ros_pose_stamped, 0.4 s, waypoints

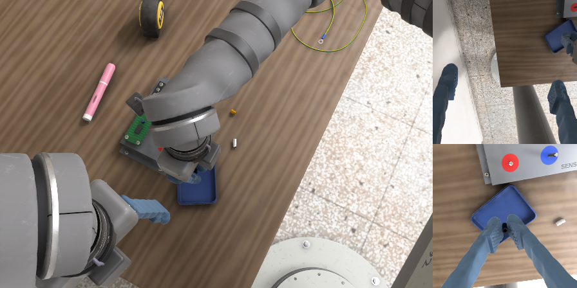R 422 -35 58, 0 0 -100, 12 -99 0, 7. L 390 144 274, 0 0 -100, -13 -99 0, 124. Camera 252 118 832, 20 -26 -94, -82 -57 -2
right_pose: {position: {x: 0.4217, y: -0.0347, z: 0.0584}, orientation: {x: 0.998, y: 0.062, z: 0.000, w: 0.002}}
right_gripper: {position: 0.0068}
left_pose: {position: {x: 0.3902, y: 0.1439, z: 0.2742}, orientation: {x: 0.998, y: -0.067, z: 0.000, w: 0.000}}
left_gripper: {position: 0.1240}

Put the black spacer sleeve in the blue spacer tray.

right_pose: {position: {x: 0.4184, y: -0.0324, z: 0.0447}, orientation: {x: 0.998, y: 0.061, z: -0.002, w: -0.001}}
right_gripper: {position: 0.0004}
left_pose: {position: {x: 0.3903, y: 0.1438, z: 0.2743}, orientation: {x: 0.998, y: -0.067, z: 0.000, w: 0.001}}
